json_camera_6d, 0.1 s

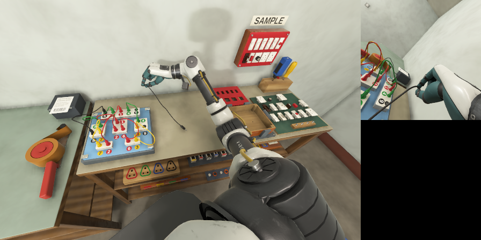R -162 -166 632, -71 42 56, -70 -41 -59, 0, tips 15 38 124, 17 55 126, 7 44 66, -10 42 59, -22 41 53. Base. Head -38 46. Camera 578, 5 -64 -77
{"arm": {"position": [-0.162, -0.166, 0.632], "rotation": [0.019, 0.810, -0.586, -0.699, -0.408, -0.587], "gripper": 0.000, "thumb": [0.015, 0.038, 0.124], "index": [0.017, 0.055, 0.126], "middle": [0.007, 0.044, 0.066], "ring": [-0.010, 0.042, 0.059], "little": [-0.022, 0.041, 0.053]}, "base": [0.000, 0.000, 0.000], "head": [-0.662, 0.806]}

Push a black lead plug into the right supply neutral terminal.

{"arm": {"position": [-0.136, -0.195, 0.581], "rotation": [-0.009, 0.694, -0.720, -0.681, -0.531, -0.504], "gripper": 0.000, "thumb": [0.016, 0.044, 0.123], "index": [0.017, 0.048, 0.124], "middle": [0.007, 0.044, 0.066], "ring": [-0.010, 0.042, 0.059], "little": [-0.021, 0.041, 0.053]}, "base": [0.000, 0.000, 0.000], "head": [-0.662, 0.806]}
